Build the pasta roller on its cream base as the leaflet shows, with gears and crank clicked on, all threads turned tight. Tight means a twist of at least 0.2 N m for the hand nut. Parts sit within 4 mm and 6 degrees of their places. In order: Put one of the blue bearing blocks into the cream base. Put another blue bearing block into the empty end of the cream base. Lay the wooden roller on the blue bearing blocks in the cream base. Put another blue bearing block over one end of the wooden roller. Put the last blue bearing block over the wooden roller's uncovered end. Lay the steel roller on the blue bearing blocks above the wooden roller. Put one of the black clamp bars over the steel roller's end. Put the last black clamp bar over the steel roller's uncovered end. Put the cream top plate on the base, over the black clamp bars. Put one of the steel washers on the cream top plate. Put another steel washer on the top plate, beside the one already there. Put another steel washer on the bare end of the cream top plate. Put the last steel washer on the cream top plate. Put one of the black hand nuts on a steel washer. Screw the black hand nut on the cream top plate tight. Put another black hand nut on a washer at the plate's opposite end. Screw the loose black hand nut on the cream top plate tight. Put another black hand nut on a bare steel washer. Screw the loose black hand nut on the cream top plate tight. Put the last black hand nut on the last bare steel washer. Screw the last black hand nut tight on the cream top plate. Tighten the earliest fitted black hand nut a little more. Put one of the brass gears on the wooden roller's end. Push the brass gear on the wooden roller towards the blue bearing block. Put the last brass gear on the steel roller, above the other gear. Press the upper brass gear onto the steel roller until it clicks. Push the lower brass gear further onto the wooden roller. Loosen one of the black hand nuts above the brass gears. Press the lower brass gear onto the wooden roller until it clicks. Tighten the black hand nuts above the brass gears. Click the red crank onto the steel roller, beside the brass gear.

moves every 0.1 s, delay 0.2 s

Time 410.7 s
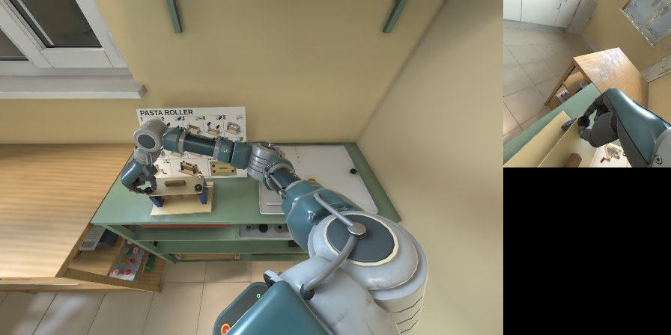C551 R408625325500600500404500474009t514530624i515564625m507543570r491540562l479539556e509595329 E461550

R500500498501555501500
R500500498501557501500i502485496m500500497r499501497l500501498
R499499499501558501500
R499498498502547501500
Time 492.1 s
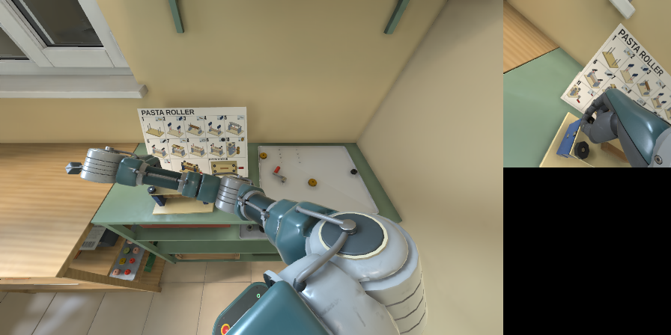C551 R407627337499600500495500600000t516542622i518554623m506545563r490542557l478541551e489607309 E461550

Ri497510502
Ri497509501m500500503
Ri497508501
R501500500500500500500i497507501
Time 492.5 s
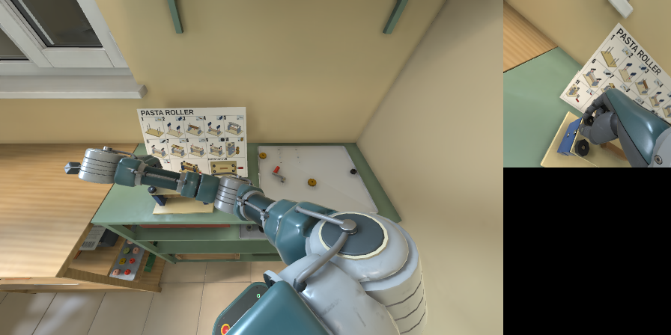C551 R407626336499600500495500600003t515533624i517559625m506544574r490540565l479539559e487607309 E461550

hold
Ri497505501
R502500500
hold
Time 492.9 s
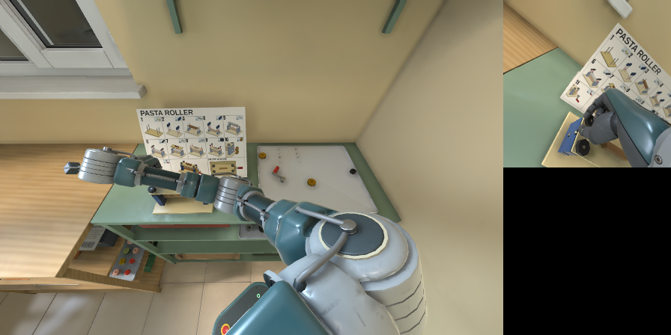C551 R406626336498600500495500600005t515533625i515562626m506543574r490541566l479539559e487607309 E461550

R503501501t500495500i497508500
R504501502500500498500t500490500i497514499
R505502503500492497500i497516499
R504502502499473497500i498514499
R502501500499457498500i500501500
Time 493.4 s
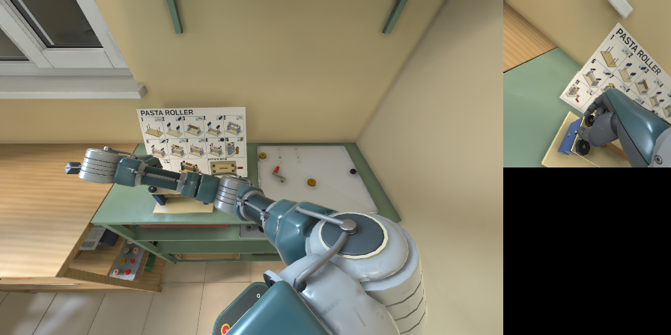C551 R407626337499600500494500600015t515526625i514570626m506543574r490541566l479539559e487607309 E461550

R501501498499452499500i501494500
R501501497499451499500t499498500i501493501e534497520
R500500497499451500500i501495500
R500500498498451500500
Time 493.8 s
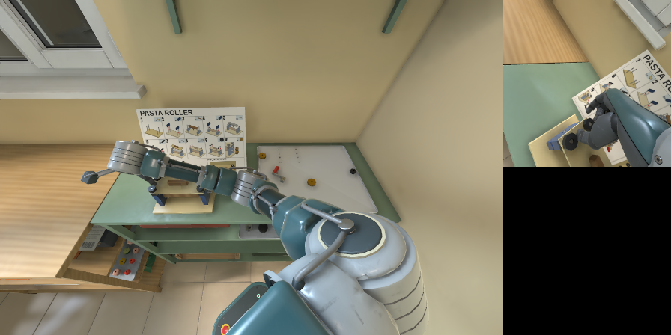C551 R407627337501600500439501579021t515523625i514575625m506543574r490541566l479539559e498608315 E461550

R500500499498451499500
R500500499498452500500
R500499499498452500500
R500499499499451500500
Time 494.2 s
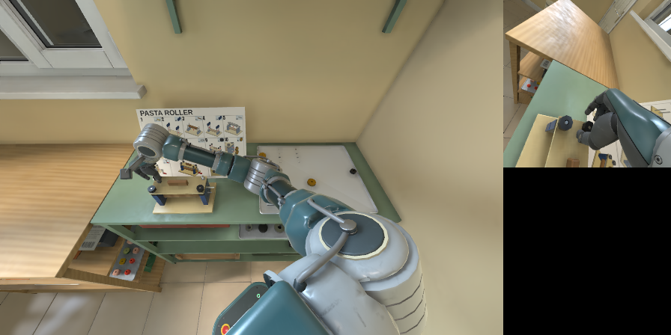C551 R407627337502600500402502520020t515522625i515571625m506543574r490541566l479539559e507604322 E461550

R499498500499451500500t499501500
R498498500498460501500
R498497500499478501500t497504499
Rt493505499
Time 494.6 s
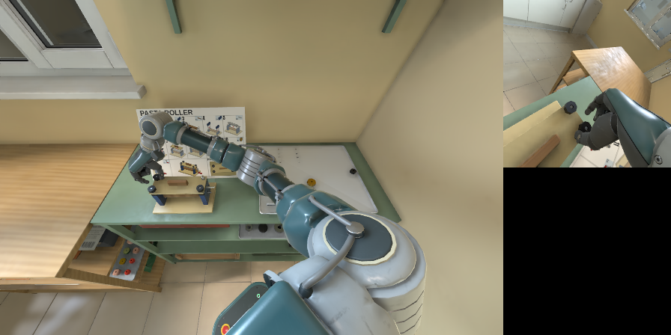C551 R407627337502600500412502453023t519520625i515571625m506543574r490541566l479539559e502597325 E461550

Rt491506499
Rt490506499
Rt489506498
Rt488506498
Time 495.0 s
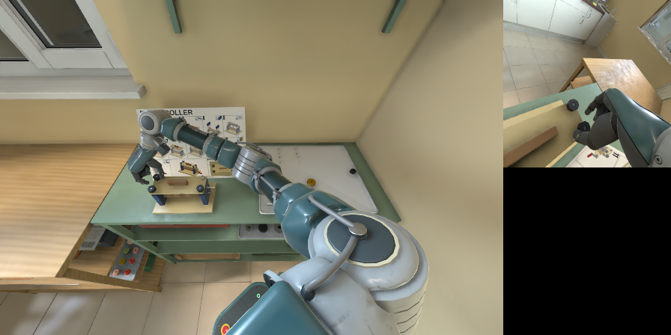C551 R407627337501600500418501443022t520520625i515571625m506543574r490541566l479539559e499595326 E461550

Rt488507498
R497498499t487507498
Rt487508498
Rt487508498
R499498502t487509497
R504497505500500501500t486509497
R506497507500495502500t494503499i500495500
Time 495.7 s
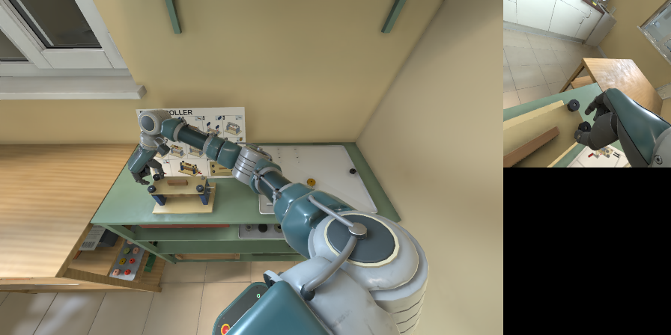C551 R407627337501600500418501443022t518521625i515571625m506543574r490541566l479539559e499595326 E461550

R504497504500484501500t501500500
R501498499500480500500t507496501i500495500
R500498497500488500500t504497501i500495500
Ri500495500
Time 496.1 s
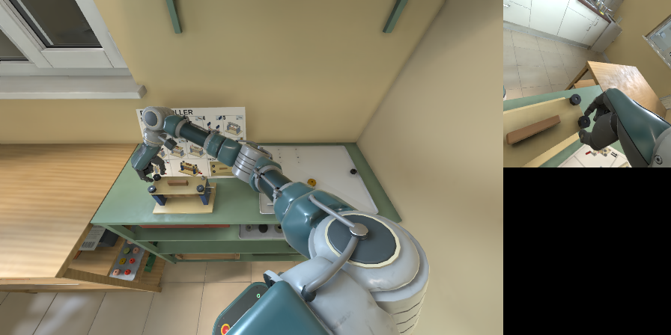C551 R410626339499600500426499432016t512524624i515567625m506543574r490541566l479539559e499593326 E461550

R501499499501499500500i501495500
Ri500496500
R500500499t501511498i501489497m500500499l500500499
Rt502527492i504474489m500500497r500500497l500500498
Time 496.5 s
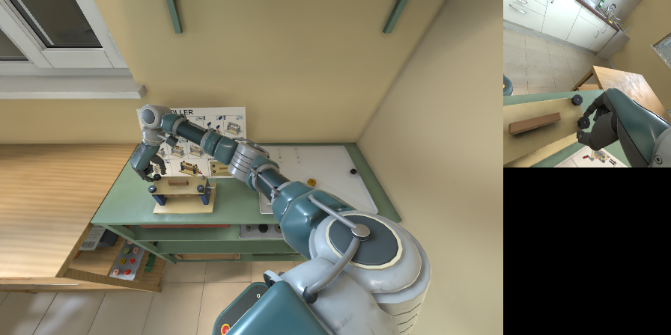C551 R410626339499600500431500427017t515522624i515564626m506543574r490541566l479539559e497592326 E461550

Rt505539483i508462478l500500497
Rt505541480i509459474m500500497r500500497
R501499499500504500500t505541480i510458474m500500497r500500497l501501498
R501499499500511500500m500500497l501501498
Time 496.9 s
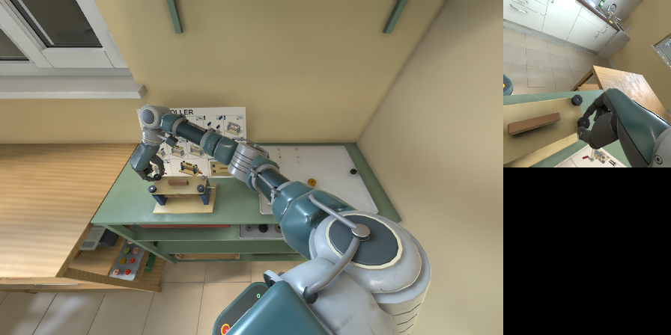C551 R410626339499600500431500427009t516529623i515561625m506543571r490541563l479539557e497592326 E461550

R501499498500516500500m500500497r500500497l501501498
R501500498500518500500m500500497r500500497l500500498
R501500498500519500500
R500500499500519500500m500500497r500501497l500500498
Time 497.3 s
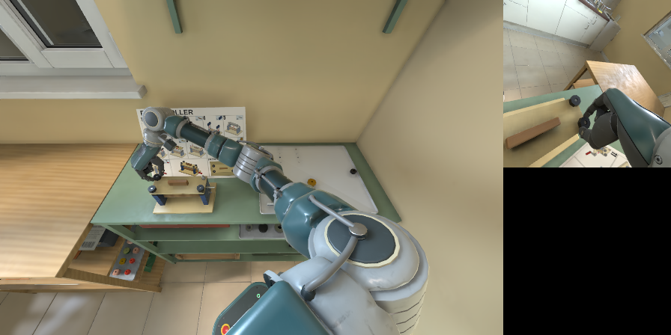C551 R410626339499600500420499440008t512529623i515561625m506544568r490541560l479540555e500594326 E461550

R500500499501519500500t512540480m500500497l500501498
R500500499501519500500
R500500500500519500500
R500500500500519500500t517540480m500501499r499501499l500501499
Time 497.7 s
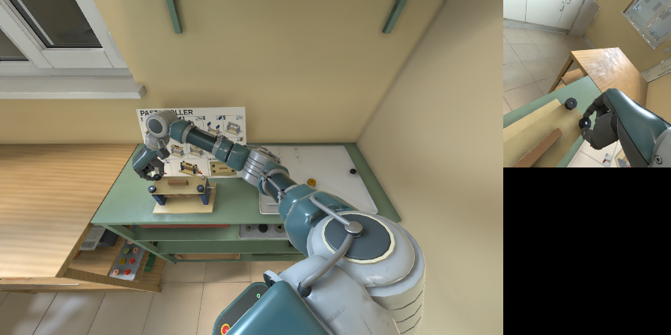C551 R410626339499600500407499464007t507530623i516561625m507544564r491541557l479541552e506598326 E461550

R500500500501520500500
R500500500501520500500t519540479i508460475m500501499r499501499
R501500500501517500500
R501500499501512500500t518540479r500501500
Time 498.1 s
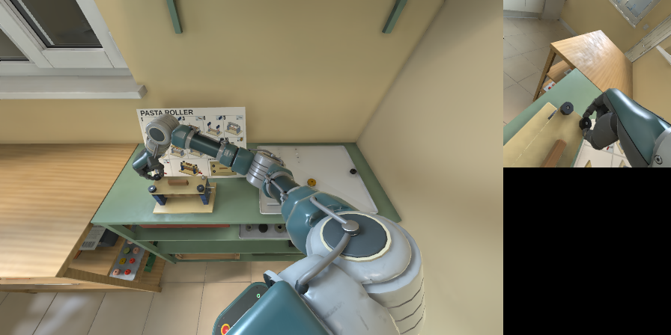C551 R410626339499600500400499491007t506530622i517560625m507545563r490542556l478542551e510601326 E461550

R501500498500508500500
R500500497500507500500t512539480i510457474
R500500496500506500500
R500500495500506499500t506538480
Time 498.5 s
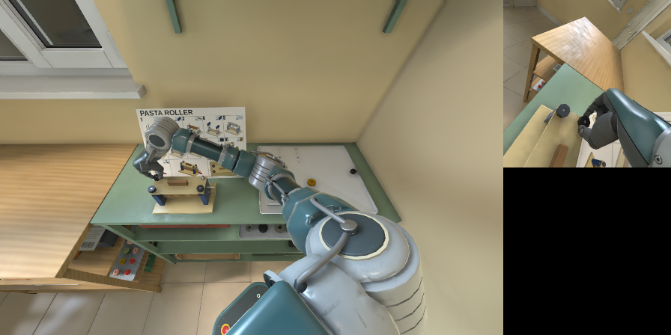C551 R410626340499600500400499508008t517531623i515563625m507545563r490543556l478542551e511603324 E461550

R500500495500508499500
R500500495500513500500
R500500496500517500500e499502498
R500500496500518500500t505537481
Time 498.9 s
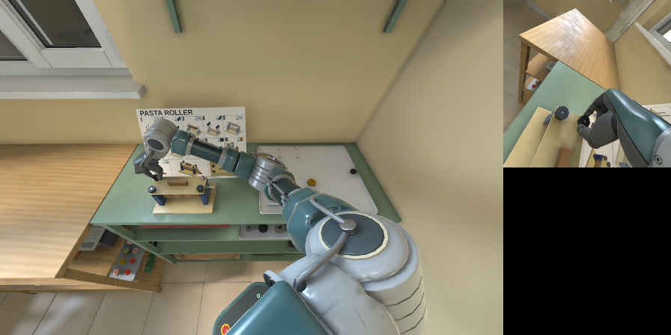C551 R410626340499600500402499519008t518531623i515563625m507545563r490543556l478542551e511603324 E461550

R500499496500519500500
R499499496500519500500
R499499496500519500500
R499499497500519500500
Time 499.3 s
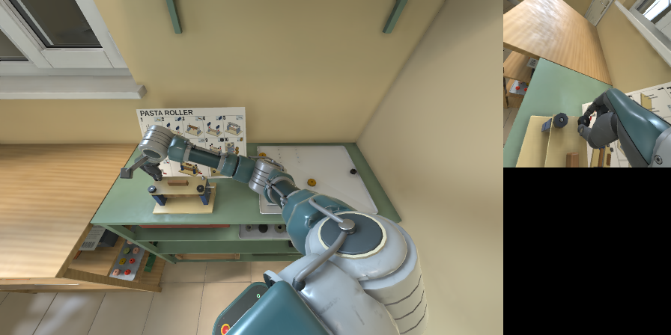C551 R410626340499600500411499545007t517532623i515564625m507545563r490543556l478542551e511605323 E461550

R500499497500519499500
R500499497500519499500
R500499497501519500500
R500499497501519500500
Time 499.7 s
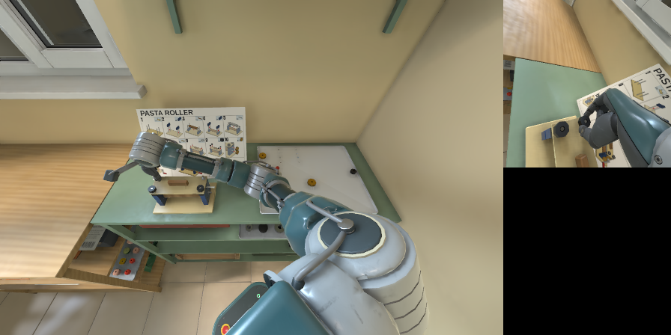C551 R410626339499600500426499568007t514532623i515564625m507545563r490543556l478542551e507607320 E461550

R500498498500519500500
R500498498500519499500
R500498498500519499500
R501498498500519500500
